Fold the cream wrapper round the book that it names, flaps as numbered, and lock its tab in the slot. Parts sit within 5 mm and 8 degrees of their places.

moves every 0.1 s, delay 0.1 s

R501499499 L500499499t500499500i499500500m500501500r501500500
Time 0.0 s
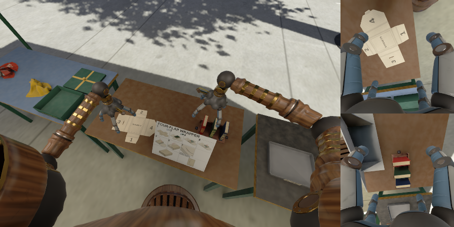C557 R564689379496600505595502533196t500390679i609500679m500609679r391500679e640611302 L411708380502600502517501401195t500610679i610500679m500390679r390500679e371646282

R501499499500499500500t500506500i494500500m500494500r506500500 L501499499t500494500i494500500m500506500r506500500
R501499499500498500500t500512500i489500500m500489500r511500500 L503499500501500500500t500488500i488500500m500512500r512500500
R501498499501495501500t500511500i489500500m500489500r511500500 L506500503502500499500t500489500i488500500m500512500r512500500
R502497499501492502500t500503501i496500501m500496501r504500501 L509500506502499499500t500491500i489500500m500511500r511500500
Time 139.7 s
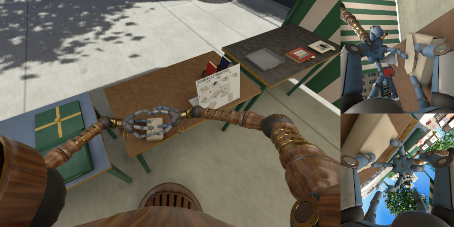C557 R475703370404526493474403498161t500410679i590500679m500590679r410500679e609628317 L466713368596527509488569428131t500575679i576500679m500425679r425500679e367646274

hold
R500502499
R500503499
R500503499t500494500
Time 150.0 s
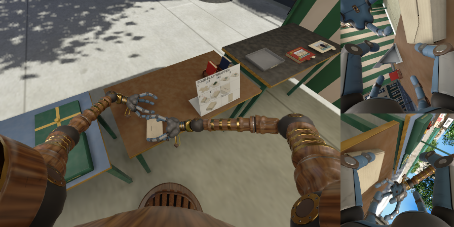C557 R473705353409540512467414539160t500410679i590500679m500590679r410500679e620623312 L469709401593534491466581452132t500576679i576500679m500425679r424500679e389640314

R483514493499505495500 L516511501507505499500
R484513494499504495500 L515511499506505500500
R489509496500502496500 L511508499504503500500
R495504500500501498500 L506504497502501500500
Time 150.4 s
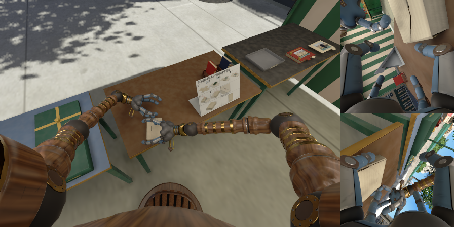C557 R467711352413546516463417542160t500410679i590500679m500590679r410500679e614625315 L475714402593534487464585462132t500576679i576500679m500425679r424500679e397641319

R498501503 L504501493
R500500505 L501500492
R501500505 L501499492
R501500503 L501499494
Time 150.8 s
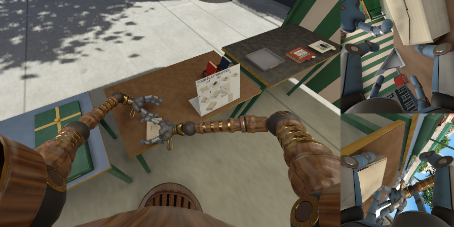C557 R466712354413547516463417542160t500410679i590500679m500590679r410500679e613624317 L476715400593534487463585462132t500576679i576500679m500425679r424500679e396642316

R500499502 L501499495
hold
L501499497
R501499500t500501500
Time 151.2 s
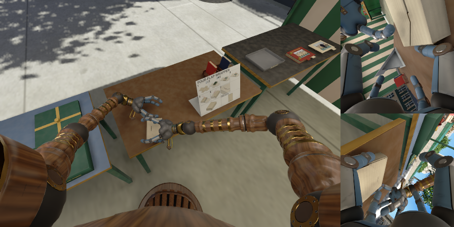C557 R466712354413547516463417542161t500409679i590500679m500590679r410500679e613624317 L476715399593534487463585463131t500575679i576500679m500425679r424500679e395643315

L501499498500500500500
hold
Rt500502500
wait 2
R501500501t500502500 L501499497
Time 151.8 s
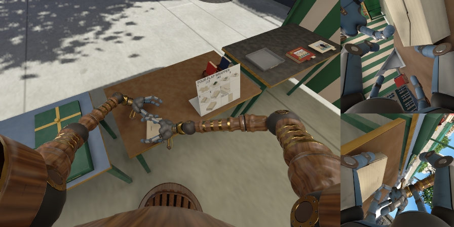C557 R466712355413547516463417542161t500409679i590500679m500590679r410500679e613624317 L476715399593534487463585463131t500575679i576500679m500425679r424500679e395643315

L501499496t500501499
R500499502 L501499495
hold
Rt500503501 Lt500502500
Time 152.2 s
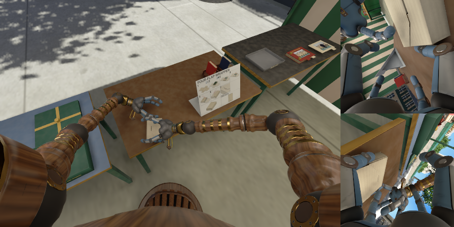C557 R466712355413547516463418543162t500409678i590500679m500590679r410500679e612624318 L476715398593534487463586464130t500575678i576500679m500425679r424500679e394643314

Rt500504501
hold
R502499501502500500500 Lt500503501
Rt500505501
hold
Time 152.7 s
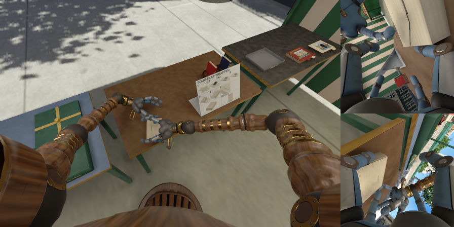C557 R466712355413547516463418543161t500409679i590500679m500590679r410500679e612623318 L476715398593535487463586464130t500575679i576500679m500425679r424500679e394643314

hold
R501499502 L501499496e501496505
R501499503 L501499495e500497504
R501499504t500506500 L501499495t500503500
R501499504 L502499495t500504500
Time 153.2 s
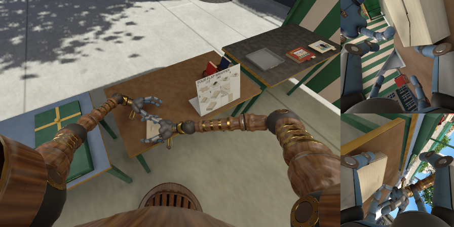C557 R466712355413547516463418544161t500409679i590500679m500590679r410500679e612623318 L475715398593535488463586464130t500575679i576500679m500425679r424500679e393643314

R501499504
hold
Rt500507501
hold
R502499502t500508501 L502500497
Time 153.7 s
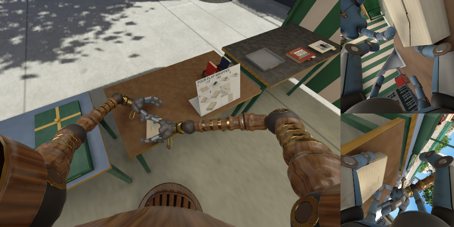C557 R466712355413547516463418544162t500409678i590500679m500590679r410500679e612623318 L475715398593535488463586465131t500575679i576500679m500425679r424500679e393643314

R502499499 L502499499
R502499497 L502499502
R502499495 L501500504t500504500
R501499493 L501500504
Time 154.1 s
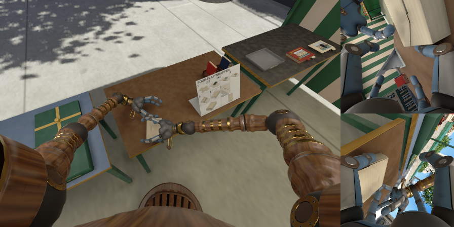C557 R466712354413547517463417543156t500415679i590500679m500590679r410500679e613624317 L475715399593534487463585463133t500578679i576500679m500425679r424500679e395642317

R501499493t500501500 L501499504t500500499
R501499495t500496500 L500498502t500497500
Rt500494500
hold
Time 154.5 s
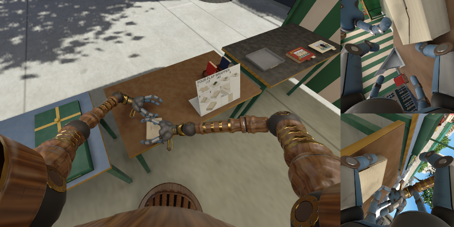C557 R466712352413547517463417542158t500413679i590500679m500590679r410500679e613625316 L475715401593534487463585463132t500577679i576500679m500425679r424500679e396641318

hold
R501500499
hold
R501500499 L501498498
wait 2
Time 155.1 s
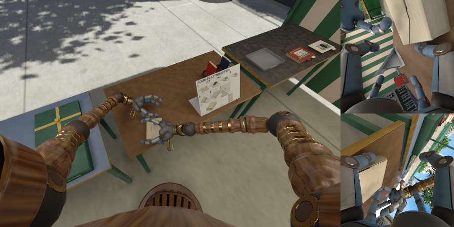C557 R466712353413547517463417542160t500411679i590500679m500590679r410500679e613625316 L475715401593534487463585463132t500576679i576500679m500425679r424500679e396641318

hold
R501496498 L501495499
R502491498 L500490499
R504485498 L498482499
R506479498 L497476499
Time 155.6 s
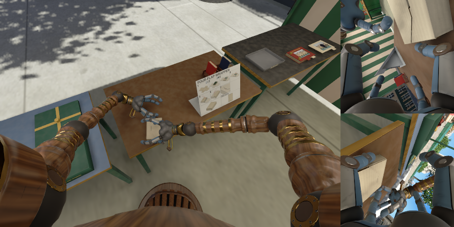C557 R467710352413547517463417542160t500411679i590500679m500590679r410500679e615622317 L475712401593534487463585462132t500576679i576500679m500425679r424500679e393641316

R510477499 L493476498e486492497
R515477501500499500500 L488479495500499501500e483495492
R522480507500496500500 L479482488500496503500e479506474
R528483513500493500500 L470484481501493504500e474512459
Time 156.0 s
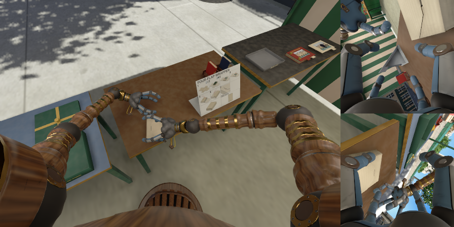C557 R472700353413547516462417542160t500411679i590500679m500590679r410500679e621612319 L471703400593536489462584462131t500576679i576500679m500425679r424500679e384641309

R533486518500490501500 L464486477501492505500e479517451
R535490521500487501500 L462490476500492505500e491522450
R532494520500488500500 L467495479500492505500e496518459
R526497517500490500500 L474498484499494504500
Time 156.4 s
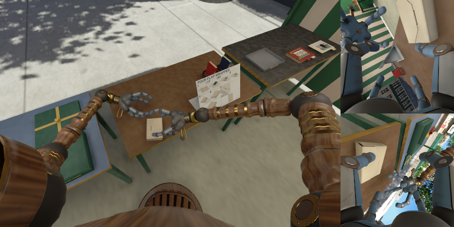C557 R487695361412547502457417535160t500410679i590500679m500590679r410500679e624598324 L455698391590543502461582458131t500576679i576500679m500425679r424500679e377649286

R518499512500493500500 L483499488499496503500
R512499507500496500500e498499502 L490499492
R506499502500498500500 L496500495500500501500
hold
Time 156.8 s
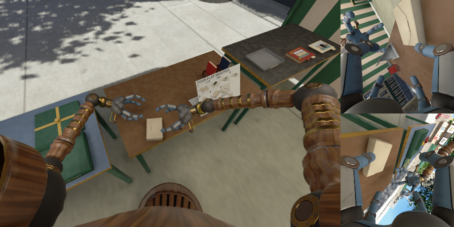C557 R494694365412547494454417532160t500410679i590500679m500590679r410500679e624595325 L447698387588547506461580455131t500576679i576500679m500425679r424500679e375650279

hold
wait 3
R500499499
hold
R500499498
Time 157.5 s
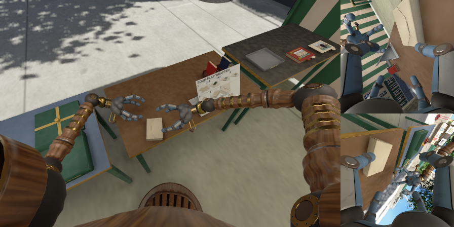C557 R493694365412547494453417531160t500410679i590500679m500590679r410500679e624595325 L447698387588547506460580455131t500576679i576500679m500425679r424500679e375650279

hold
hold
hold
hold
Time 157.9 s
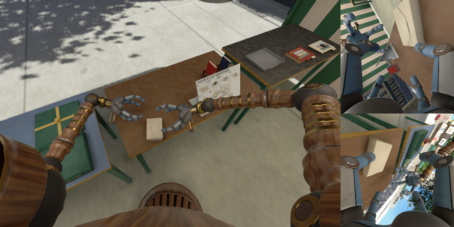C557 R493694365412547494453417531160t500410679i590500679m500590679r410500679e624595325 L447698387588547506460580455131t500576679i576500679m500425679r424500679e375650279

hold
hold
hold
hold
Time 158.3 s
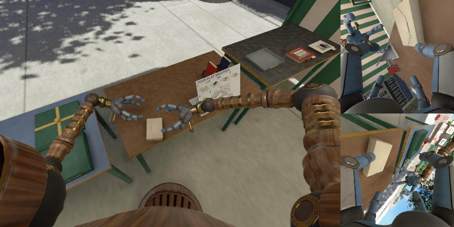C557 R493694365412547494453417531160t500410679i590500679m500590679r410500679e624595325 L447698387588547506460580455131t500576679i576500679m500425679r424500679e375650279

done
